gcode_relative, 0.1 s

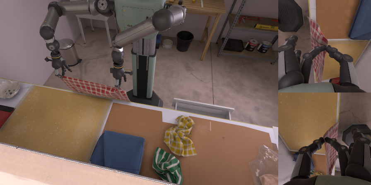R 459 -479 1077, 22 0 -98, -98 0 -22, 0, tips 0 -8 145, 23 77 145, 0 7 148, -23 84 143. L 460 -61 1081, 22 0 -98, 98 0 22, 0, tips 0 11 143, 23 -78 145, 0 -1 146, -23 -78 145. Base. Camera 1156 227 1979, -59 -13 -79, -22 98 1

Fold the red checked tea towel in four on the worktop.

T1 G91 G1 X12.0 Y0.1 Z-2.3 A0.0 B0.5 C-0.2 S0.2
T2 G91 G1 X11.6 Y-0.2 Z-2.3 A-0.2 B0.6 C0.0 S0.0
